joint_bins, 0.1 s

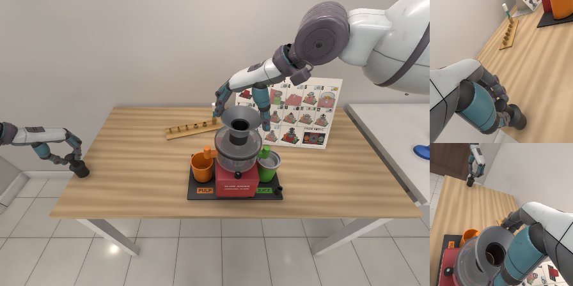R joints 124 55 -96 123 91 -52 9, 603 -77 307, -2 1 -100, 50 87 0, 119, tips 22 -14 152, 34 129 153, 9 130 154. L joints 125 87 -120 100 112 -39 -41, 613 530 109, 0 0 -100, -76 65 0, 17, tips 21 -39 153, 34 -77 154, 9 -77 154. Torso joints 465. Base. Head 0 48. Camera 203 0 642, 67 0 -74, 0 -100 0

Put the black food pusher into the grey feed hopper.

128 128 128 128 129 127 128 255 128 128 128 128 128 128 128 128 128 128 128 129 128 128 127 129 5 128 128 128 128 128 128 128 128 128 128 128 128 128 128 128
